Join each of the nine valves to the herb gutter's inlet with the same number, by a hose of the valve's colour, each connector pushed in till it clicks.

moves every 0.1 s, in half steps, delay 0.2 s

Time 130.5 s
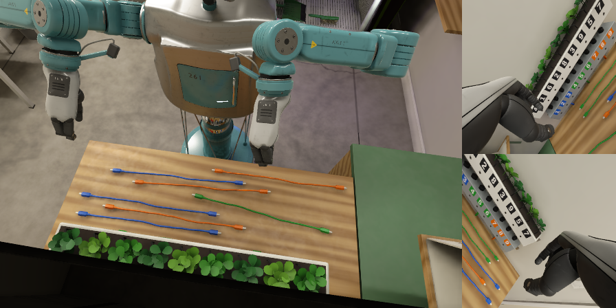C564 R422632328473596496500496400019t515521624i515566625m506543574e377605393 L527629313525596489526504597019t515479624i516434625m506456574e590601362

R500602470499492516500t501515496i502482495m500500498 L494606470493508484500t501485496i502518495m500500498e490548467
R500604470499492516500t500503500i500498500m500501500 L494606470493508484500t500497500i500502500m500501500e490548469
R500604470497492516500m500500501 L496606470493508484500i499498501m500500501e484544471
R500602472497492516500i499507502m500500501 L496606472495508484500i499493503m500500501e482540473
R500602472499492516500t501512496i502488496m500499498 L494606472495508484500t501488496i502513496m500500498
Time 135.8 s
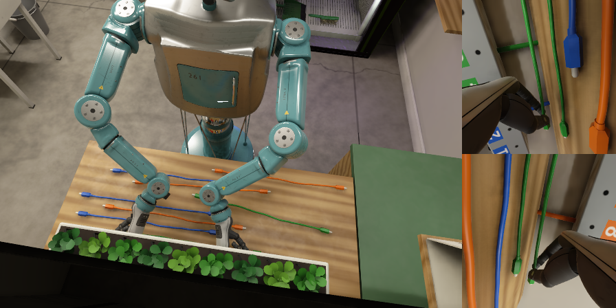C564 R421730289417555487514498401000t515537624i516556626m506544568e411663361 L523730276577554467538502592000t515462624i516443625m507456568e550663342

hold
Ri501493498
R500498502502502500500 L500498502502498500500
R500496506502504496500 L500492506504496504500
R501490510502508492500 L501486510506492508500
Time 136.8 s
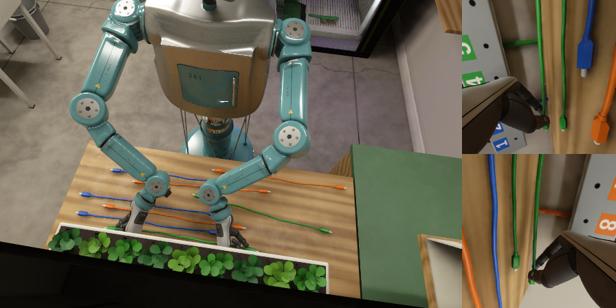C564 R421727293422562496505500400000t515536624i516555626m506545566e409661361 L523726280575562477530499595000t515463624i516443626m507456565e553660341

hold
L500500500500498500500
hold
hold
B498503500
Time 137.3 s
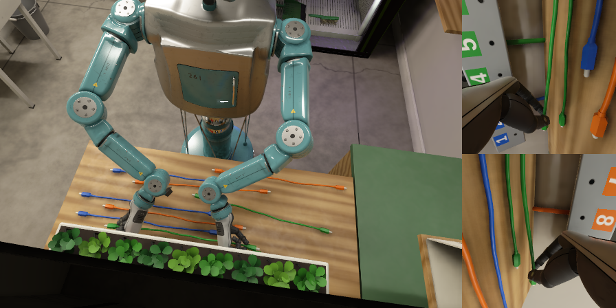C564 R421726294423564498502500400000t515536624i516555626m506545566e408661361 L523725281574564480528498596000t515463624i516443626m507456565e553659341

B493513500
B488524500
B486527500
B489520500
hold
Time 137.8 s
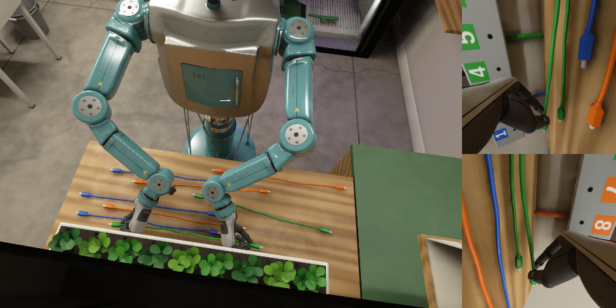C564 R426727296423564498502500400000t515536624i516555626m506545566e414661363 L528725282574564480528498596000t515463624i516443626m507456565e558659343

hold
hold
hold
hold
hold
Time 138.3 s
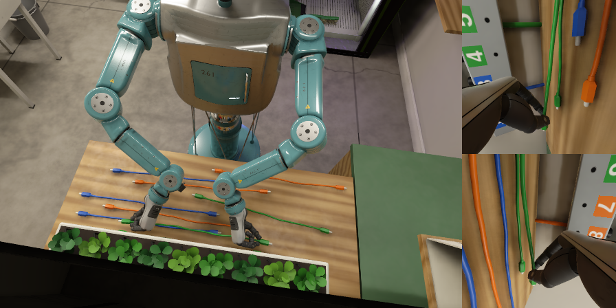C564 R432727298423564498502500400000t515536624i516555626m506545566e419661365 L533725285574564480528498596000t515463624i516443626m507456565e564659345

hold
R508496504500494500500 L506494502502506500500
R516492507500486500500 L512488505502514500500
R529488508500478500500 L523478509504522498500
R541484510500472500500 L531472512506528498500
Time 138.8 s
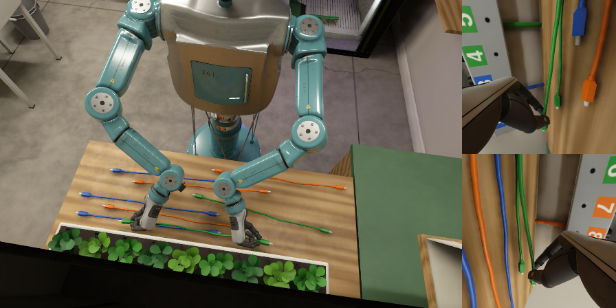C564 R433726298423564497504500400000t515536624i516555626m506545566e419661365 L534725285574564479529497596000t515463624i516443626m507456565e565659345

R553482513500470500500 L541464514506532498500t500493498i500506498m500500501
R563482514500466500500 L547460515508534496500t500494498
R573482514500464500500e504482494 L549456515508534494500
R577480513500464500500e508480492 L551456515510534493500t501493498i501506498
R579482513500464500500e511484491 L551454513510534491500t501494498i501505498e582448533
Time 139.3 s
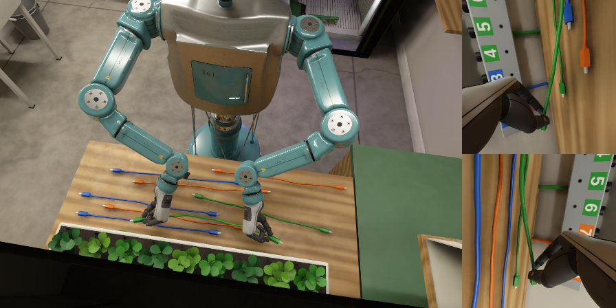C564 R446722300427564475532500405000t515536624i516555626m506545566e416657365 L544716288567563462555491583000t515463624i516444626m507456566e589648347

R577482513500466500500e512486493 L549454513508534492500e576450537
R573482510500466500500 L541452510508534492500
R571484508502466500500 L532452506507534490500
R566484504500464498500 L524450505507534488500
R564484504500464498500 L518448503507534488500
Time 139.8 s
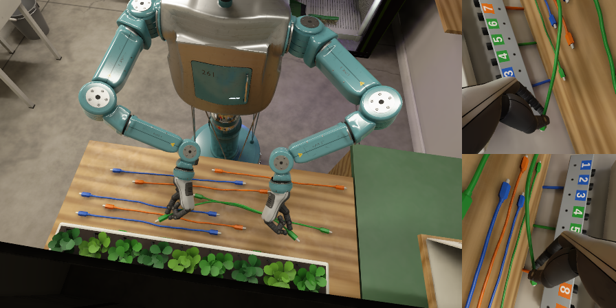C564 R465717303437564456558500418000t515536624i516555626m506545566e418654364 L554705290558562448575482563000t515462624i516443625m507456566e605638355

R560484502500466500500e510480493 L512446499505534488500
R560484500500466500500 L508448498505534488500
R558486499500466500500 L502446496505532486500
R556486497500466500500 L498446494505532486500e511474517
R554486495500466500500 L494444492503534486500e507472516
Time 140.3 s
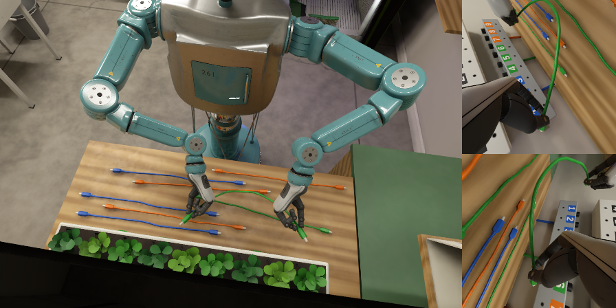C564 R483713303454564438580500440000t515536624i516555626m506545566e421650362 L558691290546559434589470536000t515462624i516443625m507456566e615628364

R554486493500466500500 L494444492503534486500i501506498e499468510
R553488489502466498500 L492444492503534484500e498474508
R551486481502466498500 L490444493505534484500e498484504
R546490463500468500500 L487452491503530486500
R537494444500474500500 L485460487503526490500
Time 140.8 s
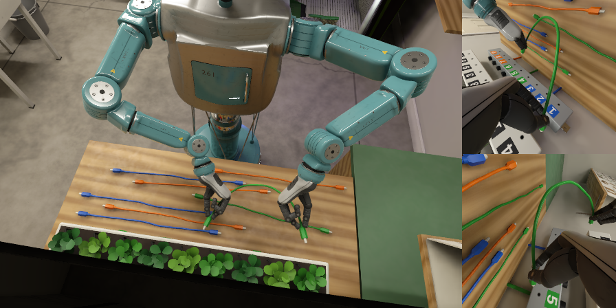C564 R498710301475564427595500468000t515536624i516555626m506545566e424646361 L556676288532556424590458507000t515462624i516443625m507456566e616620368

R520498433500484500500t500508498i501492497 L487478483502518492500
R506500430500492500500t501509498i502491497 L489492477
R498502440t501510497i502490496m500500499 L492504470
R497500456t501511497i502489496m500500498 L496506468
R497500478t500510497i501490496 L497504480
